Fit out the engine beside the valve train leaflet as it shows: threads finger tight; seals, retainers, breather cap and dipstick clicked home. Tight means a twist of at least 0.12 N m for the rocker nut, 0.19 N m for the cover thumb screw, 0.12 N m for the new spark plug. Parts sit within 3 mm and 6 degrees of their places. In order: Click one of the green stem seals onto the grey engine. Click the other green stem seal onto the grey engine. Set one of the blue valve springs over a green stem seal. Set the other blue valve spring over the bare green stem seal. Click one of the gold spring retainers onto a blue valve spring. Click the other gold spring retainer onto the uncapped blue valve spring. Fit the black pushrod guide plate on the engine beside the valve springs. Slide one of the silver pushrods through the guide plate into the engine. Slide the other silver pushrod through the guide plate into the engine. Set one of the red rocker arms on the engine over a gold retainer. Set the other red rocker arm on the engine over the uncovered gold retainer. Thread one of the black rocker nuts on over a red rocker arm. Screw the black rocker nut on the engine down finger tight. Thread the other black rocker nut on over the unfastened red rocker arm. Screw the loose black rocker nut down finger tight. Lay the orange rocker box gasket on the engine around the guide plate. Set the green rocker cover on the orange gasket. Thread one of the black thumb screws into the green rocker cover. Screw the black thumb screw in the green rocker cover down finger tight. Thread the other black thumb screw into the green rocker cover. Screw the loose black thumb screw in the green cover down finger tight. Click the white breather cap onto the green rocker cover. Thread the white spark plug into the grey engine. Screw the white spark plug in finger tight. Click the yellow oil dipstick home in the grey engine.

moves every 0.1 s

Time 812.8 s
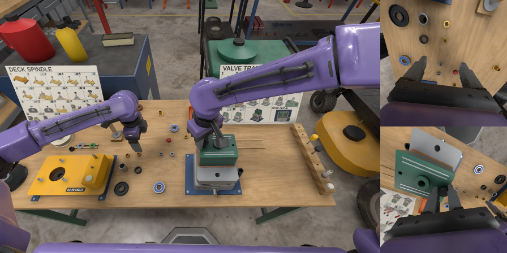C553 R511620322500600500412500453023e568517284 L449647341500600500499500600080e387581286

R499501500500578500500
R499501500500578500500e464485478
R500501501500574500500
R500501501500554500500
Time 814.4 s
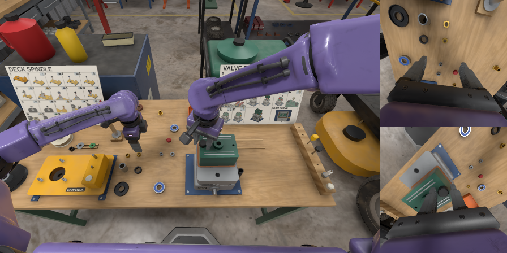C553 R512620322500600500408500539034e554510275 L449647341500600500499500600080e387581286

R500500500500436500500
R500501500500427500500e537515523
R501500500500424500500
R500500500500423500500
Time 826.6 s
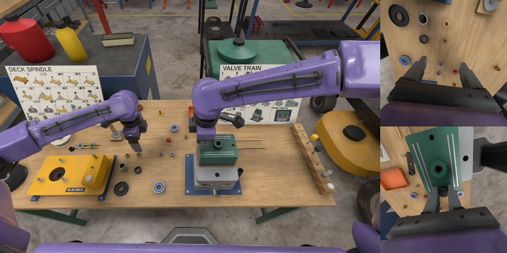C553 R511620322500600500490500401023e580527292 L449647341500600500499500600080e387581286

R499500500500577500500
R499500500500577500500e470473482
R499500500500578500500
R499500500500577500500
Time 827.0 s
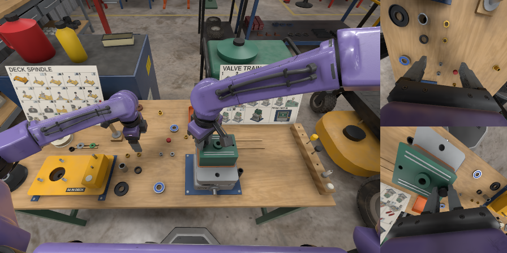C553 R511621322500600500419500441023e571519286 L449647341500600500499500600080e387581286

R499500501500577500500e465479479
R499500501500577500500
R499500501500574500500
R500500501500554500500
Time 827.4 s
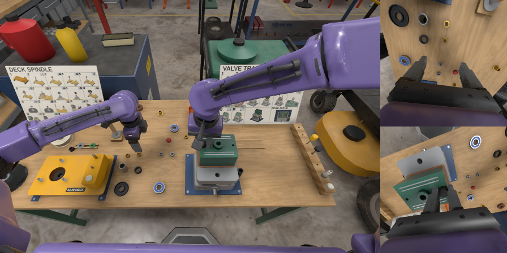C553 R511621322500600500402500519023e560513279 L449647341500600500499500600080e387581286

R500500501500532500500
hold
hold
hold
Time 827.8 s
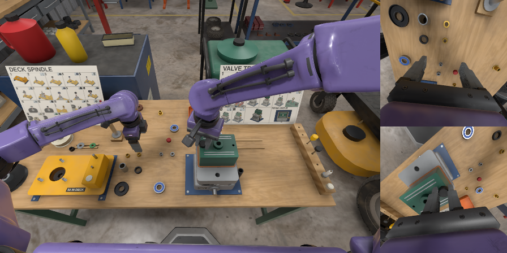C553 R512621322500600500407500537023e556511277 L449647341500600500499500600080e387581286

hold
R500500501500499500511
hold
hold
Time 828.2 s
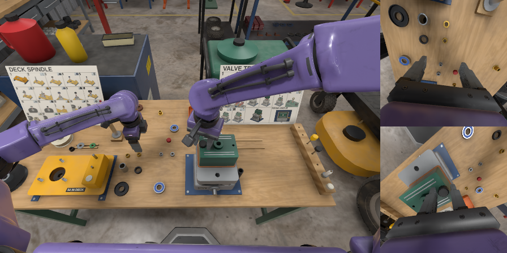C553 R512621322500600500407500537034e556511277 L449647341500600500499500600080e387581286

hold
R500500499500496500500
R500500499500477500500
R500500499500454500500e524510515
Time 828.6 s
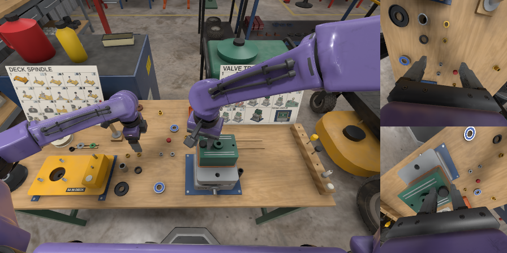C553 R512621322500600500403500526034e557511277 L449647341500600500499500600080e387581286

R500500500500436500500
R501500501500427500500
R501500501500424500500e536522523
R500500500500423500500
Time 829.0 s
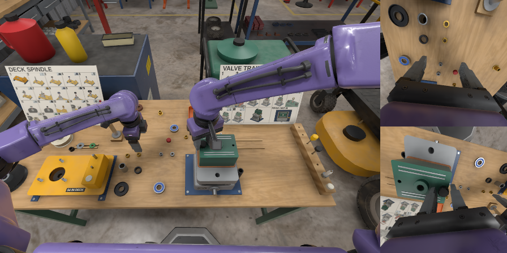C553 R511621322500600499413500451034e567516283 L449647341500600500499500600080e387581286

R500500500501423500500
R500500501501423500500e531528520
R500500501501423500500
R500500500500423500500
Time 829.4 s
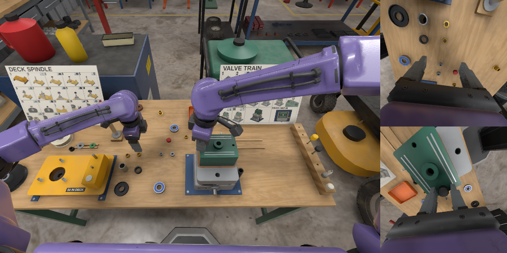C553 R511620322500600500478500402034e577524290 L449647341500600500499500600080e387581286

R501500500500423500500e524531516
R501500500500423500500
R500500500500423500500
R500500500500423500500e517531513
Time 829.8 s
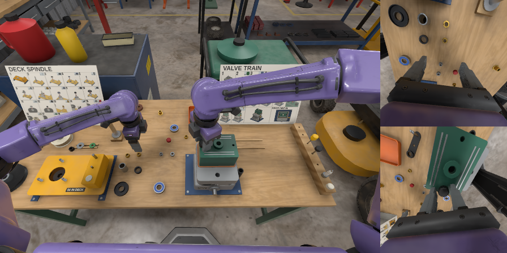C553 R511620322500600500558500419034e584534295 L449647341500600500499500600080e387581286

R500500500500423500500
R500500500500423500500e515532511
R500500501500423500500
R500500501500423500500
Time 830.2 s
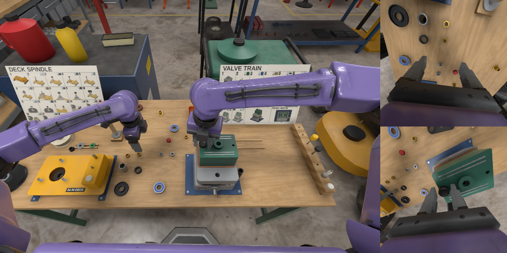C553 R511621322500600500599500489034e589543298 L449647341500600500499500600080e387581286

R500500500500423501500e510530507
R500500500500423501500
R501500500500423501500e508532506
R501500500500423500500
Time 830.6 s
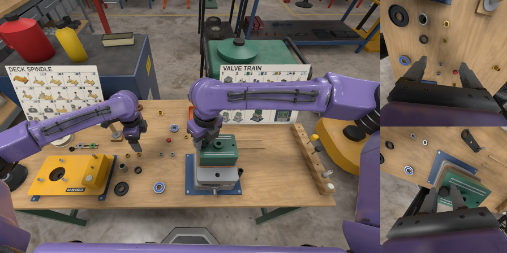C553 R511620322500600500575500566034e591552300 L449647341500600500499500600080e387581286

R501501500501423500500
R500501500500425500500e504528504
R500500500500434500500
R500500500500447500500
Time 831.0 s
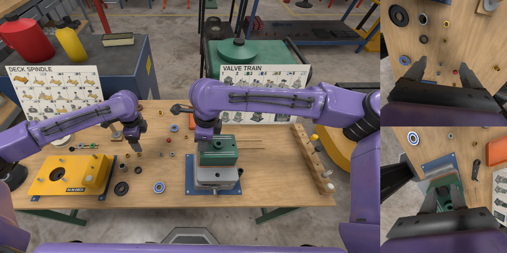C553 R512620322500600500507500600034e593561302 L449647341500600500499500600080e387581286

R500500500500466500500
hold
hold
R500500500500498500466
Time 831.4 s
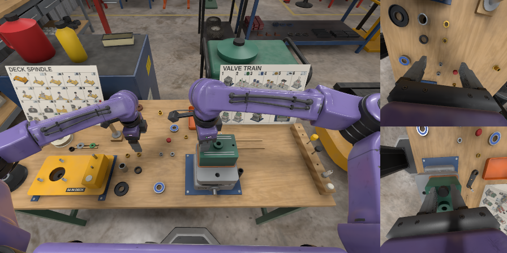C553 R511621322500600500485500599029e593563302 L449647341500600500499500600080e387581286

hold
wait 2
R500500500500502500500
R500500500500508500500
R500500500500518500500
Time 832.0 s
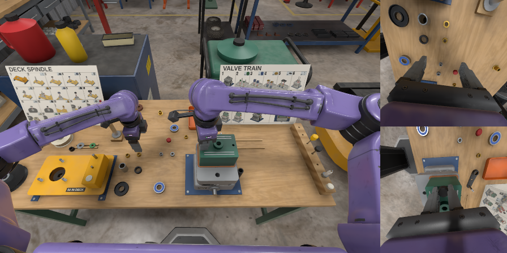C553 R511621322500600500487500599023e593563302 L449647341500600500499500600080e387581286

R500500500500537500500e499490499
R500500500500555500500
R500500500500568500500
R500500500500574500500e497474496
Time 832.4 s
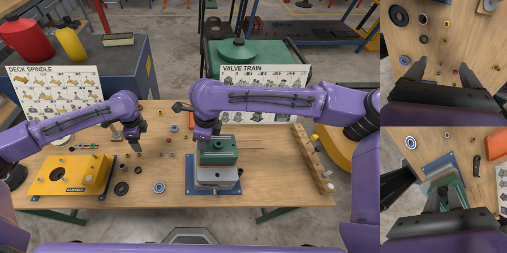C553 R511621322500600500535500594023e592559302 L449647341500600500499500600080e387581286

R500500500500576500500
R500500500500577500500e495474495
R500500500500577500500
R500500500500578500500e493472493
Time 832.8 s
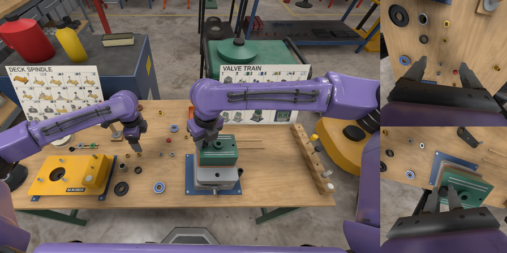C553 R511621322500600500592500538023e591550300 L449647341500600500499500600080e387581286

R500500500500578500500
R500500500500578500500e489472492
R500500500500577500500
R500500500500577500500e487471490
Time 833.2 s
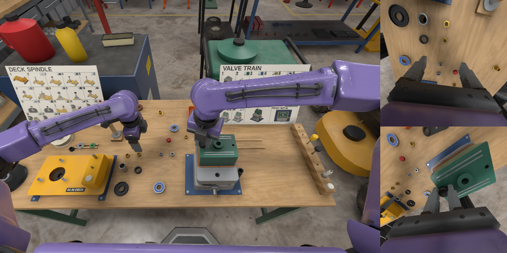C553 R511621322500600500590500456023e588541297 L449647341500600500499500600080e387581286

R500500500500577500500
R500500500500577500500e482471489
R500500500500578500500
R499500500500578500500e478471486
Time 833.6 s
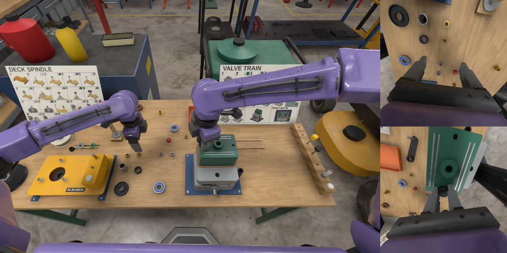C553 R511621322500600500528500404023e583531294 L449647341500600500499500600080e387581286

R499500500500578500500
R499500500499577500500
R499500500499577500500e471473482
R499500500499577500500
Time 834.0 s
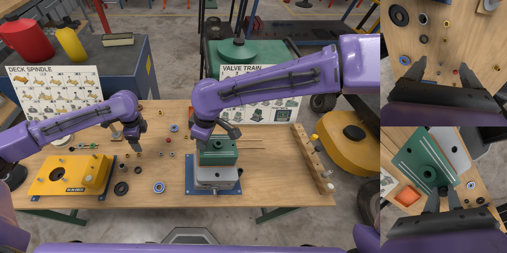C553 R511621322500600500447500415023e575522288 L449647341500600500499500600080e387581286

R499500500500577500500e469476481
R499500500500578500500
R500500500500578500500
R500500500500574500500
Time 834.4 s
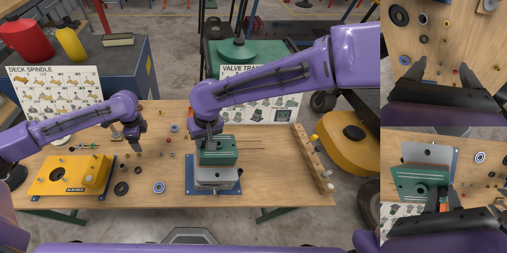C553 R511621322500600500402500483023e564515282 L449647341500600500499500600080e387581286

R500500501500554500500
R500500501500531500500
hold
hold
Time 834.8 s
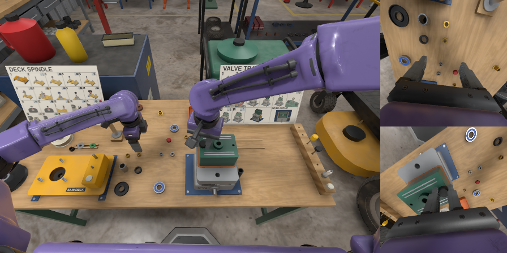C553 R512621322500600500404500529023e558512278 L449647341500600500499500600080e387581286

hold
hold
R500499501500500500511
hold
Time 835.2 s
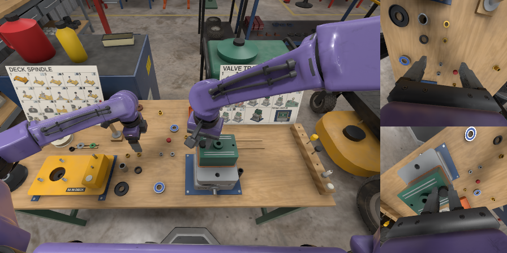C553 R512621322500600500405500530034e558512278 L449647341500600500499500600080e387581286

R500500500
hold
R500500499500496500500
R500500499500477500500e513506508
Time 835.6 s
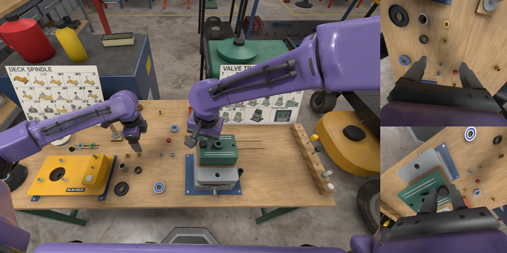C553 R511621322500600500404500529034e558512278 L449647341500600500499500600080e387581286

R500500500500454500500
R500500500500436500500
R501500501500427500500e535520522
R501500500500424500500
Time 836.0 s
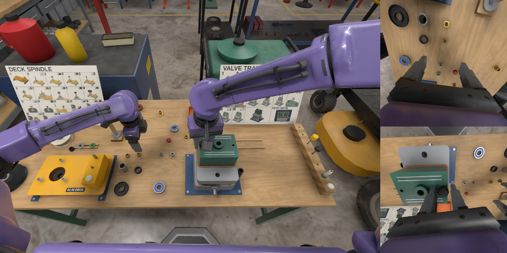C553 R511621322500600500404500473034e566515282 L449647341500600500499500600080e387581286

R500500500500423500500e534526523
R500500500501423500500
R500500501501423500500e530529520
R500500501501423500500
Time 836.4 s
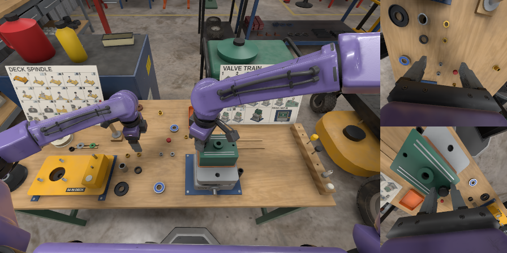C553 R511621322500600500455500410034e576523289 L449647341500600500499500600080e387581286

R500500500500423500500
R500500500500423500500e522531515
R500500500500423500500
R501500500500423500500e519532513
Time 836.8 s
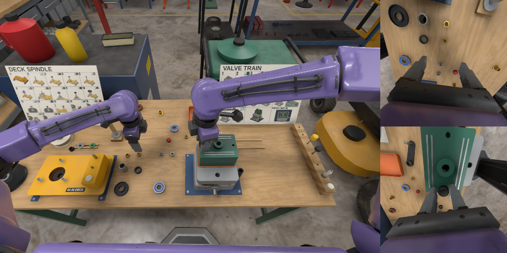C553 R511621322500600500537500407034e583533294 L449647341500600500499500600080e387581286

R501500500500423500500
R500500500500423500500e515531511
R500500500501423500500
R500500500500423500500e512531509
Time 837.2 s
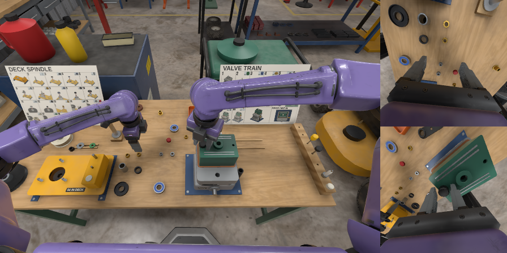C553 R511621322500600500594500465034e588542298 L449647341500600500499500600080e387581286

R500500500500423500500
R500500500500423500500
R500500500500423500500e508529506
R500500500500423500500
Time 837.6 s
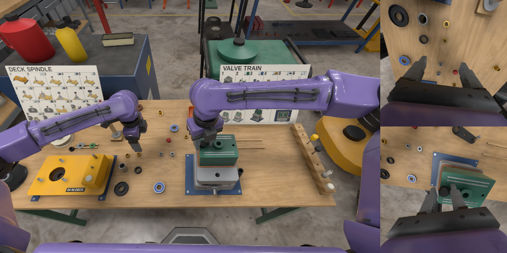C553 R511621322500600500589500546034e591551300 L449647341500600500499500600080e387581286

R500501500500423500500
R500501500500423500500e506529504
R500500500500425500500
R500500500500434500500
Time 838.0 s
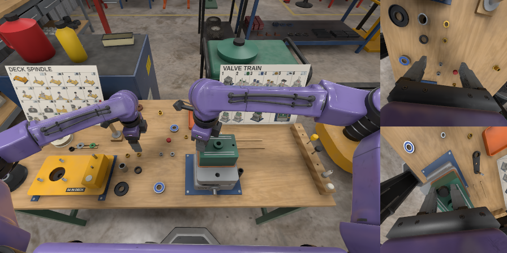C553 R511621322500600500526500597034e593560302 L449647341500600500499500600080e387581286

R501500500500447500500
R500500500500466500500e502514501
hold
R500500500
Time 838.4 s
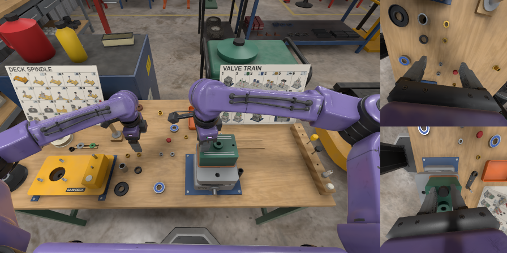C553 R511621322500600500479500598034e593565302 L449647341500600500499500600080e387581286

R500500500500498500466
hold
hold
hold
R500500500500502500500
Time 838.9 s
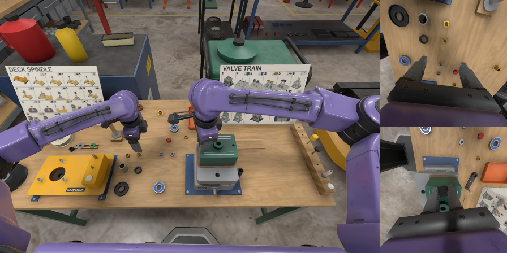C553 R511621322500600500478500597023e593565302 L449647341500600500499500600080e387581286

R500500500500508500500
R500501500500518500500
R500501500500536500500
R500501500500553500500e499482498
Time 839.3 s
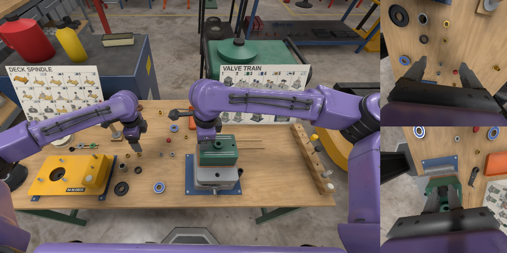C553 R511621322500600500501500600023e593563302 L449647341500600500499500600080e387581286

R500501500500565500500
R500501500500571500500e497478497
R500501500500573500500
R500501500500574500500
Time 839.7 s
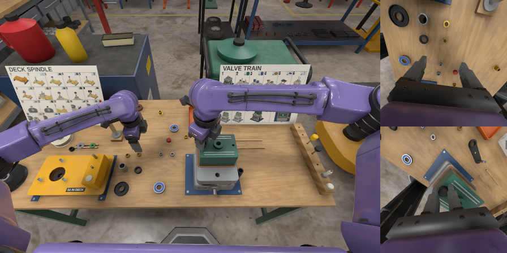C553 R511621322500600500569500572023e592556301 L449647341500600500499500600080e387581286

R500501500500574500500e495474495
R500501500500574500500
R500501500500574500500e493475494
R500501500500574500500
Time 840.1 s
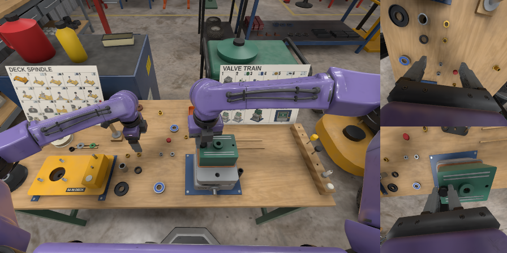C553 R511621322500600500600500501023e590547299 L449647341500600500499500600080e387581286

R500501500500574500500e490475493
R500501500500575500500
R500501500500575500500
R500500500500574500500e485472490
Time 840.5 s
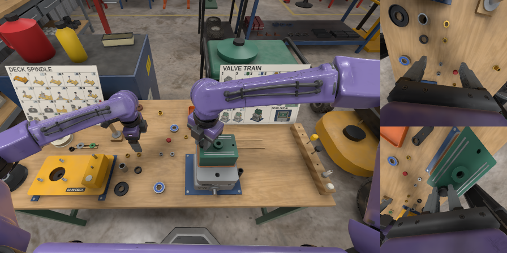C553 R511621322500600500570500428023e587539297 L449647341500600500499500600080e387581286

R500500500500574500500
R500500500500574500500
R499500500500574500500e480472487
R499500500500574500500
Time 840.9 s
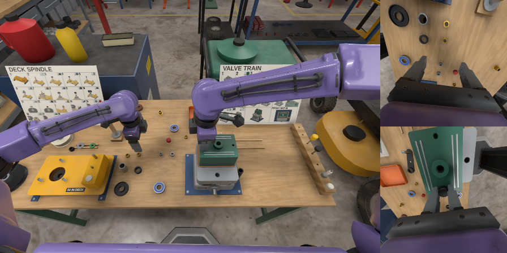C553 R511621322500600500497500400023e581529293 L449647341500600500499500600080e387581286

R499500500500574500500
R499500500500574500500e473473483
R499500500500574500500
R500500500500574500500
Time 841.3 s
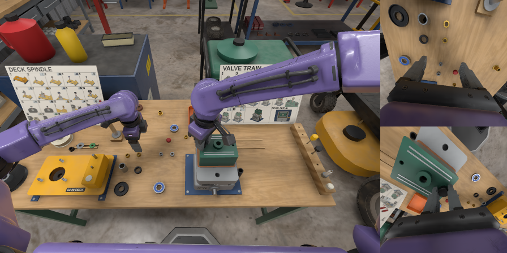C553 R511621322500600500426500432023e573521288 L449647341500600500499500600080e387581286

R500500500500574500500e468478481
R500500500500571500500
R500500501500553500500
R500500500500532500500
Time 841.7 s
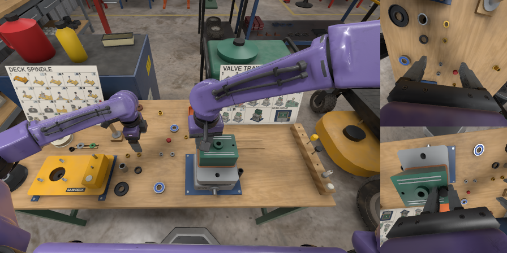C553 R512621322500600500400500494024e564514282 L449647341500600500499500600080e387581286

hold
hold
hold
hold
R500500500500501500510
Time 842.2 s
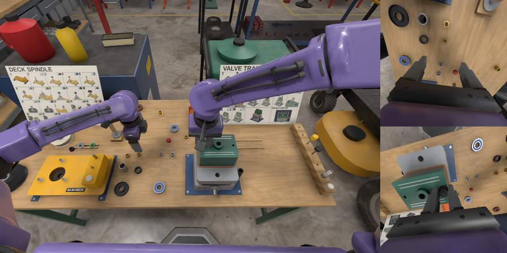C553 R512621322500600500400500501024e563514281 L449647341500600500499500600080e387581286

hold
hold
hold
R500498500
R500490500500498500500
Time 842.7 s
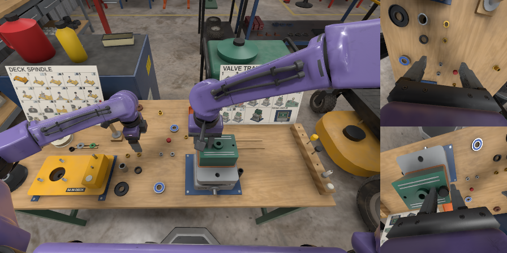C553 R512621322500600500400500502034e563514281 L449647341500600500499500600080e387581286

R503481500500495500500
R512476502500488500500
R525476503500480500506
R544482505500471500500e552504494
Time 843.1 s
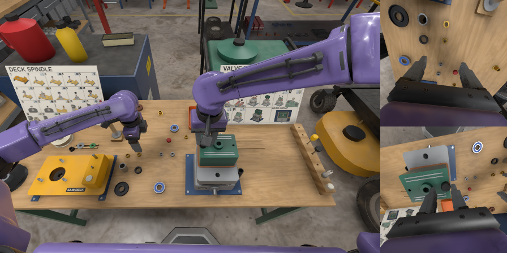C553 R514615323500600500400500492040e568512278 L449647341500600500499500600080e387581286

R560489507500465500500e564511493
R571496509500462500500e571518492
R576502509500460499500e572523489
R578506509500459499500e570528487
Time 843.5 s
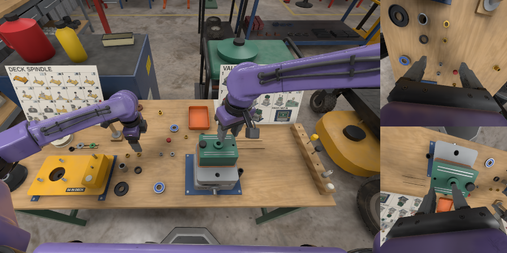C553 R534612325499600500411499455040e589516276 L449647341500600500499500600080e387581286

R578509509500458499500e567533484
R578511509500457499500e564538480
R578513509500455499500e559543478
R578514509500453499500e554546476
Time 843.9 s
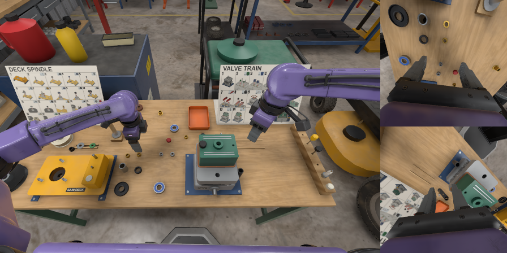C553 R558615328499600500440500420040e610527270 L449647341500600500499500600080e387581286

R578516509500451499500e548548475
R577517509500450499500e542548475
R577519509500451498500e535548476
R577521509500452498500
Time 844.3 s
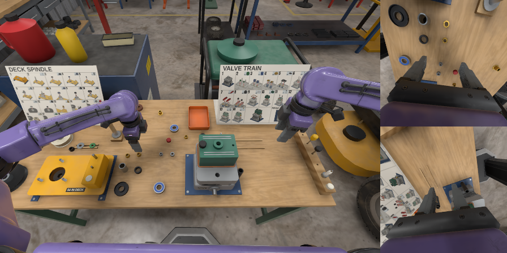C553 R581619332499600500489500401040e624543262 L449647341500600500499500600080e387581286

R577522509500454498500
R576524509500456499500
R576524509500459499500
R575526508500461499500
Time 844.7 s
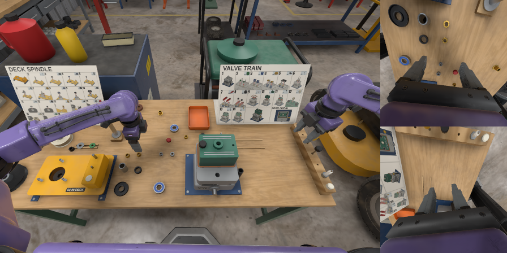C553 R605626335499600500537500407040e631554257 L449647341500600500499500600080e387581286

R575528508501462499500
R573532508501462499500
R569535508501463499500
R557537506500466499500
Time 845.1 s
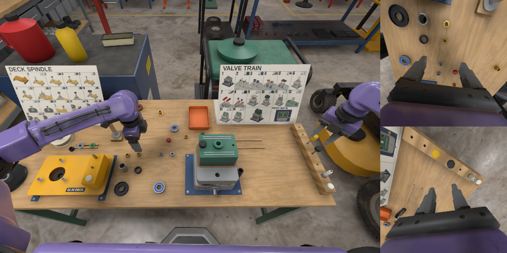C553 R627636337499600500571500430040e632560256 L449647341500600500499500600080e387581286

R542536505500470499500
R525529504501480499500
R512522502501489499500
R505513501
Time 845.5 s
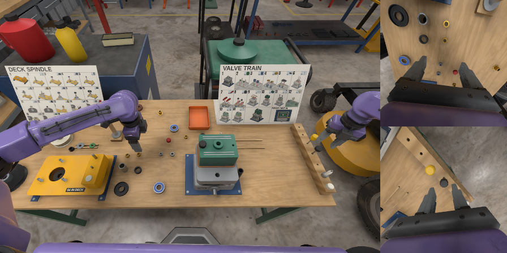C553 R638646338500600499587500450040e631562260 L449647341500600500499500600080e387581286

R501507501
hold
R500502501
hold
